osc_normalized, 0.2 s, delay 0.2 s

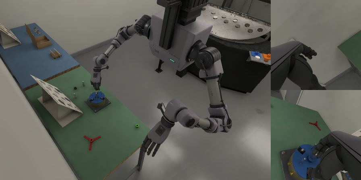R 307 -442 155, 1 2 -100, 76 65 2, 35, tips 15 22 124, 23 72 126, 5 71 125, -11 40 66, -27 37 59. L 440 269 409, 0 0 -100, -100 0 0, 96, tips 15 12 123, 26 -105 124, 5 -106 125, -16 -106 122, -40 -102 103. Base. Camera 800 472 1193, -49 -48 -72, -73 68 5

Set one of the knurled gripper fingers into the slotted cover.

[-0.207, -0.102, -0.096, 0.000, -0.014, 0.461, 0.27, 0.000, 0.000, 0.000, 0.000, 0.000, 0.000, 0.000, 0.000, 0.000, 0.000, 0.000, 0.000, 0.000, 0.000, 0.000, 0.000, 0.000, 0.000, 0.000, 0.000, 0.000, -1.00, 0.000, 0.000, 0.000, 0.000, 0.000, 0.000, 0.000, 0.000, 0.000, 0.000, 0.000, 0.000, 0.000, 0.000, 0.000, 0.000, 0.000, 0.000]
